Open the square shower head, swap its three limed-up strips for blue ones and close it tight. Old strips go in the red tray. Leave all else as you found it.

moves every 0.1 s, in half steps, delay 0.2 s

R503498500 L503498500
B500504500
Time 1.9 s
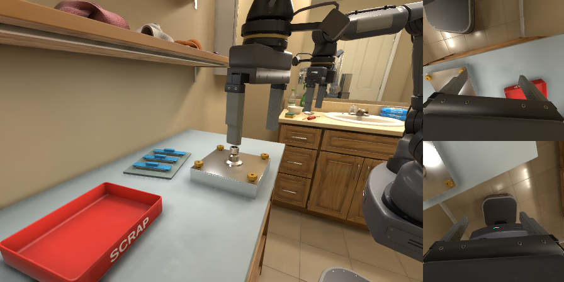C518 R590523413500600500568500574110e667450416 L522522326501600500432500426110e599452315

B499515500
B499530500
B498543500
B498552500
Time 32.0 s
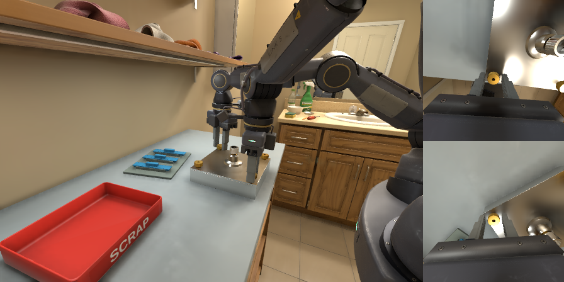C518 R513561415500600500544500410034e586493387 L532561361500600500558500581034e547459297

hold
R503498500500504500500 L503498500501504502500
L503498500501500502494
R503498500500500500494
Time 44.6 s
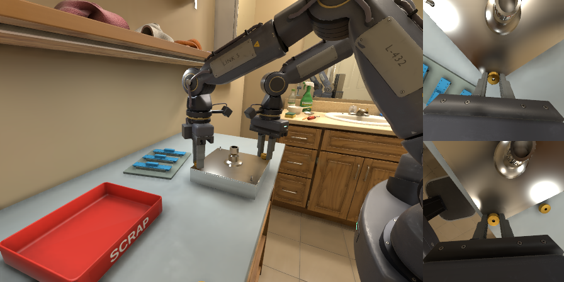C518 R549562397500600500422500562024e617462396 L496562379500600500556500417024e558469344

R503500500500380500500 L502498499500380500500
R503498500500388500510 L502498499500388500510
R503498500500432500500 L502498499500432500500
R503500500500474500500 L502498499500474500500
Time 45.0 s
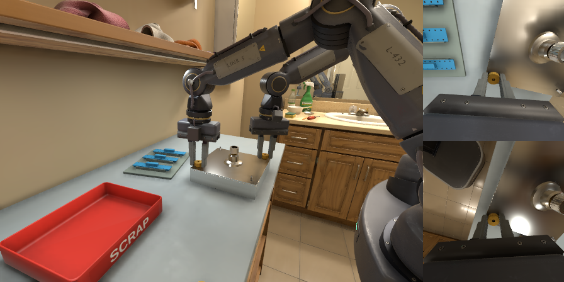C518 R549561397500600500405500469024e618465404 L496562379500600500600500501024e563472351

hold
hold
R502498499
R502498499500510500500 L502500499500508500500
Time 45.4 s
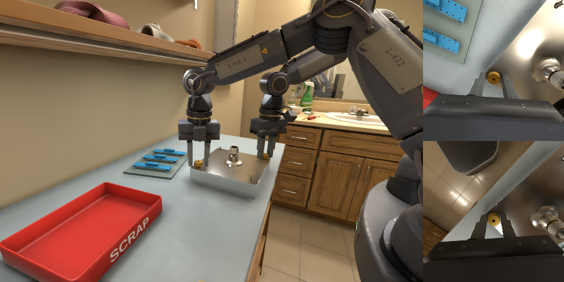C518 R550562397500600500409500458034e618466405 L496561379500600500599500513034e563472352

R502498499500550500500 L502500499500550500500
R502498499500594500500e494488468 L502498499500596500500
R502498499500614500500 L502498499500616500500
R502498499500618500500 L502498499501616502500e479490475
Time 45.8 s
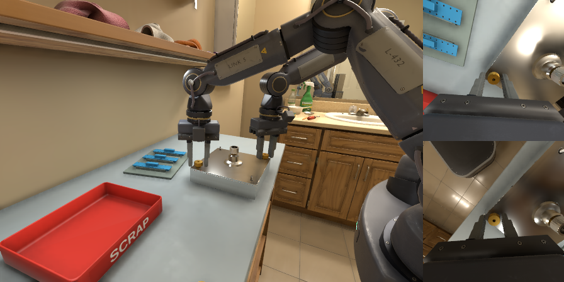C518 R550562397500600500402500483034e618464402 L496562379500600500599500486034e561471349

R502500499500620500500 L502498499501620502500
R502498499500622500500 L503498500498622501500
R502498499500618500500 L502498499498618501500
R502500499500618500500 L503498500500618500500
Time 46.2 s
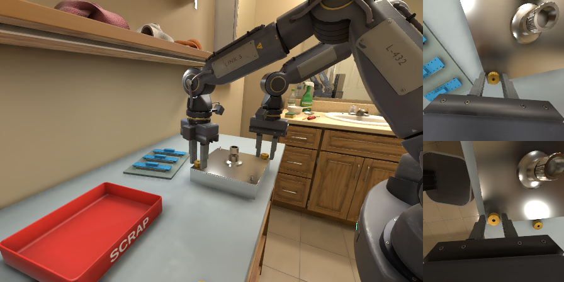C518 R550562397500600500424500565034e617462394 L496562379500600500552500414034e557468342

R502500499500618500500 L502498499500618500500
R503498500500620500500e487500455 L502498499500620500500
R503498500499618498500 L502498499498618501500
R502498499500616500500 L503498500498616501500
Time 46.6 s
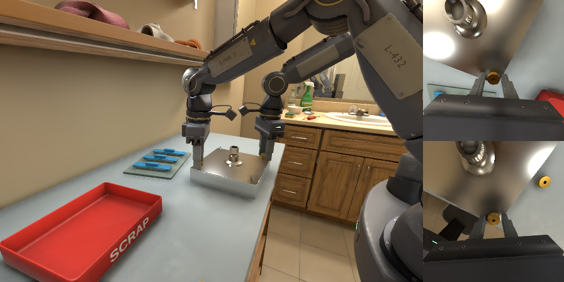C518 R549562397500600500505500600034e615461385 L496562379500600500465500406034e551467335

R502500499500620500500 L503498500500620500500
R502500499500618500500 L502498499500618500500
R503498500500618500500 L502498499501618502500e481504481
R503498500500620500500 L503498500501620502500
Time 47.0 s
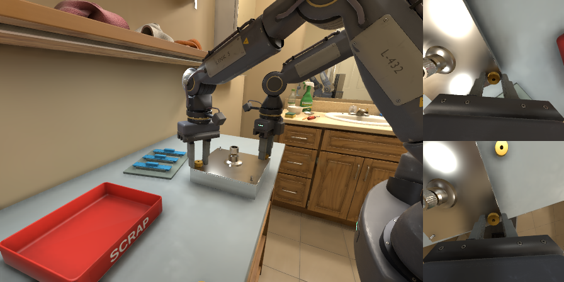C518 R549562397500600500580500560034e613461376 L496562379500600500405500468034e546467329

R503500500500618500500 L504498499498618501500
R502500499500620500500e481516450 L502500499498620501500
R502498499500618500500 L502498499500620500500
R503498500500618500500 L502498499500618500500
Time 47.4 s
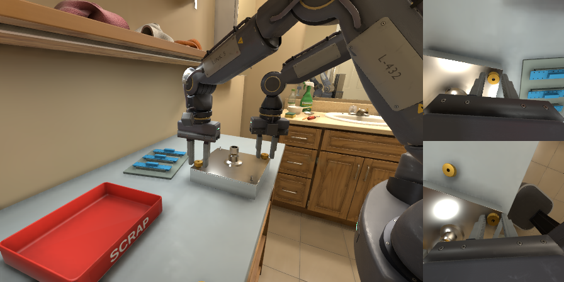C518 R549562397500600500593500463034e610463365 L496562379500600500423500564034e542469325

R503500500500620500500 L503498500501620502500
R503500500500618500486 L503498500501618502485
R502498499500620500500 L503498500498620501500
R503498500500612500500e481530457 L503498500498612501500
